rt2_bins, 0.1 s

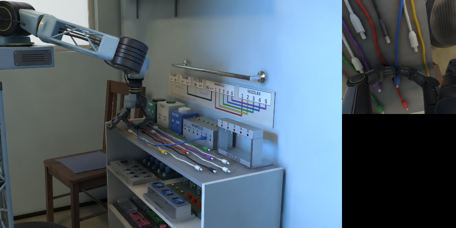R 603 33 6, -1 0 -100, -91 42 1, 1, tips 0 -19 157, 30 124 158, 0 5 160, -30 124 157. Camera -276 -1701 491, 52 83 -21, 85 -53 0

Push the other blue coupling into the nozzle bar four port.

0 128 128 133 128 128 128 254 128 133 126 128 126 130 128 123 124 128 125 131
